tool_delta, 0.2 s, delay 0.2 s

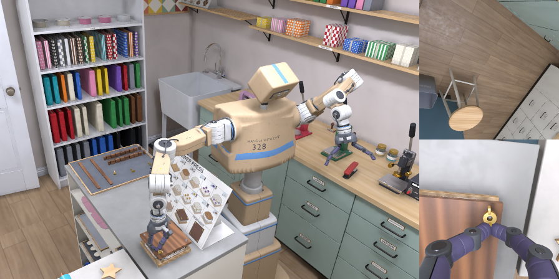R -150 1086 1072, 0 100 -4, -76 -3 -65, 0, tips 0 -5 145, 0 8 146. L 677 838 1379, 26 91 -33, 88 -36 -30, 126, tips 0 101 127, 0 -100 130. Base. Camera 2031, 3 48 88, 100 -5 0

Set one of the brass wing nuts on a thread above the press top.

R500497501499499525500t500515492i500476487 L500500500500500500500t500500499i500498499 B500500500
